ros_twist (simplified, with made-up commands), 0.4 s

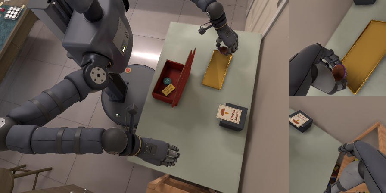R 360 -425 266, 1 8 -100, 100 -9 1, 96, tips 15 -12 123, 21 106 124, 4 106 125, -13 107 122, -28 104 102. L 580 131 57, 2 -1 -100, -80 59 -2, 34, tips 16 -19 124, 21 -68 125, 4 -69 126, -12 -63 122, -28 -91 109. Base. Camera 437 -483 989, -22 31 -93, 97 19 -16

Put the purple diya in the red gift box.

right_twist: {linear: {x: 0.000, y: 0.000, z: 0.000}, angular: {x: 0.00, y: 0.00, z: 0.00}}
right_gripper: {position: 0.096}
right_thumb: {thumb_x: 0.000, thumb_y: 0.000, thumb_z: 0.000}
right_index: {index_x: 0.000, index_y: 0.000, index_z: 0.000}
right_middle: {middle_x: 0.000, middle_y: 0.000, middle_z: 0.000}
right_ring: {ring_x: 0.000, ring_y: 0.000, ring_z: 0.000}
right_little: {little_x: 0.000, little_y: 0.000, little_z: 0.000}
left_twist: {linear: {x: -0.020, y: -0.031, z: 0.111}, angular: {x: 0.00, y: 0.01, z: -0.04}}
left_gripper: {position: 0.020}
left_thumb: {thumb_x: 0.000, thumb_y: 0.000, thumb_z: 0.000}
left_index: {index_x: 0.000, index_y: 0.000, index_z: 0.000}
left_middle: {middle_x: 0.000, middle_y: 0.000, middle_z: 0.000}
left_ring: {ring_x: 0.000, ring_y: 0.000, ring_z: 0.000}
left_little: {little_x: 0.000, little_y: 0.000, little_z: 0.000}
cmd_vel: {linear: {x: 0.000, y: 0.000}, angular: {z: 0.000}}
